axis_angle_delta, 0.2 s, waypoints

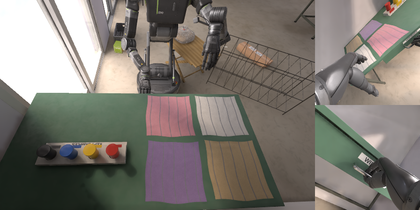R 662 -130 717, 76 0 -65, 65 1 76, 0, tips 15 44 123, 21 52 124, 4 48 124, -13 53 121, -28 59 109. L 576 181 988, 0 0 -100, -99 14 0, 96, tips 15 12 123, 21 -106 124, 4 -106 125, -13 -107 122, -28 -104 102. Base. Camera 1234 -128 1529, -55 7 -83, 3 100 6

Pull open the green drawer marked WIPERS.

right position: -0.7 0.1 0.3; rotation: 0.62 0.43 -0.66 0.8; gripper: 0.0; thumb: 0.5 3.5 -2.2; index: -0.2 -2.0 -1.1; middle: 0.1 -0.8 -0.5; ring: 0.1 -0.5 -0.2; little: 0.1 -0.5 -0.1
left position: 0.0 0.0 0.0; rotation: 0.05 -0.10 0.99 0.5
base: 0.0 0.0 0.0
